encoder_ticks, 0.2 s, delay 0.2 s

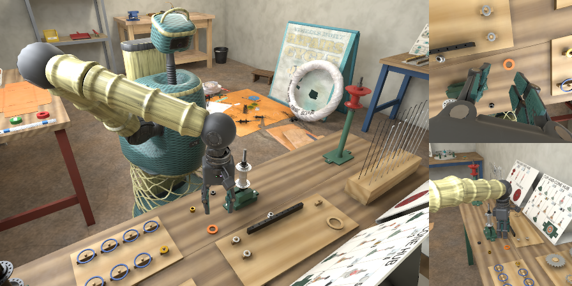R joints 155 38 29 106 -47 -73 73, 680 -290 86, 2 0 -100, -63 -78 -1, 50. Torso joints 274. Base. Camera 1081 -671 622, -63 57 -52, 67 74 0
3817,2482,2376,3253,1517,1223,2876,50,274,0,0,2048

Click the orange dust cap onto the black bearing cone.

3781,2528,2380,3264,1457,1235,2730,50,274,0,0,2048
